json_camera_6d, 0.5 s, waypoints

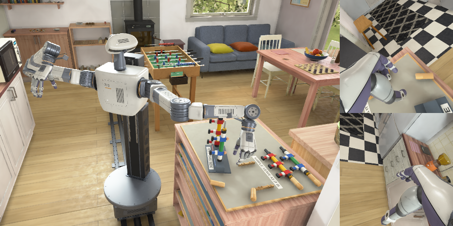R -654 -118 1353, -2 87 49, -33 46 -82, 96, tips 15 -12 123, 21 106 124, 4 106 125, -13 107 122, -28 104 102. L 311 208 1177, -24 78 58, -4 -60 80, 29, tips 15 -16 124, 15 -77 125, 6 -43 74, -10 -40 66, -21 -40 59. Base. Camera 932, 2 -87 -49
{"right": {"position": [-0.654, -0.118, 1.353], "rotation": [0.943, 0.178, -0.280, -0.331, 0.459, -0.824], "gripper": 0.096, "thumb": [0.015, -0.012, 0.123], "index": [0.021, 0.106, 0.124], "middle": [0.004, 0.106, 0.125], "ring": [-0.013, 0.107, 0.122], "little": [-0.028, 0.104, 0.102]}, "left": {"position": [0.311, 0.208, 1.177], "rotation": [-0.970, -0.169, -0.175, -0.038, -0.604, 0.796], "gripper": 0.029, "thumb": [0.015, -0.016, 0.124], "index": [0.015, -0.077, 0.125], "middle": [0.006, -0.043, 0.074], "ring": [-0.010, -0.040, 0.066], "little": [-0.021, -0.040, 0.059]}, "base": [0.000, 0.000, 0.000]}

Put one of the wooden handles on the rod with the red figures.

{"right": {"position": [-0.654, -0.118, 1.353], "rotation": [0.943, 0.178, -0.280, -0.331, 0.460, -0.824], "gripper": 0.096, "thumb": [0.015, -0.012, 0.123], "index": [0.021, 0.106, 0.124], "middle": [0.004, 0.106, 0.125], "ring": [-0.013, 0.107, 0.122], "little": [-0.028, 0.104, 0.102]}, "left": {"position": [0.262, 0.302, 1.192], "rotation": [-0.925, -0.377, 0.053, 0.288, -0.602, 0.744], "gripper": 0.022, "thumb": [0.015, -0.020, 0.124], "index": [0.015, -0.073, 0.125], "middle": [0.007, -0.043, 0.074], "ring": [-0.010, -0.039, 0.066], "little": [-0.021, -0.039, 0.059]}, "base": [0.000, 0.000, 0.000]}
